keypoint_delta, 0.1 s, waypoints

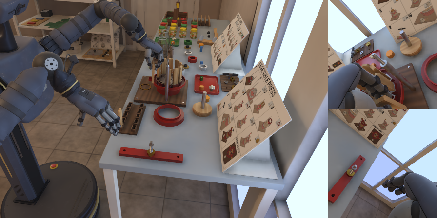R -181 486 575, 0 100 0, 99 0 -13, 96, tips 15 -12 123, 21 106 124, 4 106 125, -13 107 122, -28 104 102. L -27 504 1024, -1 100 -1, -99 -1 -13, 6, tips 14 -35 124, 24 -55 126, 6 -57 125, -10 -42 56, -22 -41 51. Base. Camera 689, 2 59 81, 100 -4 0

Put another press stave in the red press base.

R500500500 L514496547508501503496500503t502488497i499507498m501504498r500501501l500500500 B500500501
